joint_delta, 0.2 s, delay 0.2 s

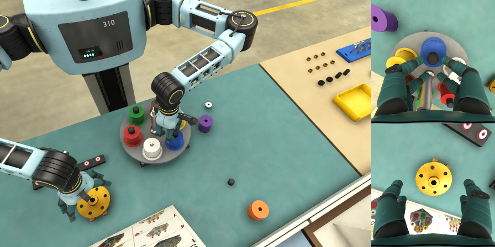R joints 90 47 -99 98 -92 82 116, 491 -200 87, 0 0 -100, -43 90 0, 112, tips 18 -66 131, 19 66 131, -19 66 131, -19 -66 131. L joints 95 40 -98 116 -89 86 26, 402 113 123, 0 4 -100, 65 -76 -3, 30, tips 19 22 131, 19 -24 131, -19 -15 129, -19 16 129. Torso joints 729. Base. Camera 751 -51 783, -45 29 -84, 44 89 7

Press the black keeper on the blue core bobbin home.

R500500500499500500500499t500500500i500500500m500500500r500500500 L510460517455521516494504t500503500i500498500m500491502r500508502 B500500500
